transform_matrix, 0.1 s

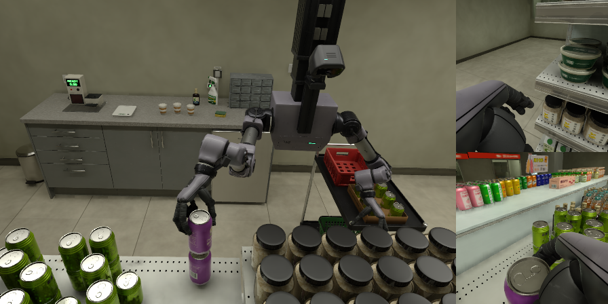R 768 -413 1466, 53 30 -79, 50 -87 0, 57, tips 15 11 124, 24 82 126, 5 84 125, -12 43 56, -28 40 51. L 427 254 1136, 41 -38 -83, -67 -74 1, 96, tips 15 12 123, 26 -105 124, 5 -106 125, -16 -106 122, -40 -102 103. Base. Camera 1357 -347 2060, -85 0 -52, -2 100 4
right matrix: 0.684 0.499 0.531 0.768 0.396 -0.867 0.304 -0.413 0.612 0.002 -0.791 1.466; gripper: 0.057; thumb: 0.015 0.011 0.124; index: 0.024 0.082 0.126; middle: 0.005 0.084 0.125; ring: -0.012 0.043 0.056; little: -0.028 0.040 0.051
left matrix: 0.622 -0.668 0.409 0.427 -0.550 -0.744 -0.379 0.254 0.557 0.010 -0.830 1.136; gripper: 0.096; thumb: 0.015 0.012 0.123; index: 0.026 -0.105 0.124; middle: 0.005 -0.106 0.125; ring: -0.016 -0.106 0.122; little: -0.040 -0.102 0.103
base: 0.000 0.000 0.000

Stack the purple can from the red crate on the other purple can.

right matrix: 0.683 0.497 0.535 0.770 0.395 -0.868 0.302 -0.413 0.615 0.005 -0.789 1.462; gripper: 0.042; thumb: 0.020 0.057 0.109; index: 0.022 0.058 0.121; middle: 0.005 0.059 0.119; little: -0.027 0.040 0.051
left matrix: 0.622 -0.668 0.409 0.427 -0.550 -0.744 -0.379 0.254 0.557 0.011 -0.830 1.136
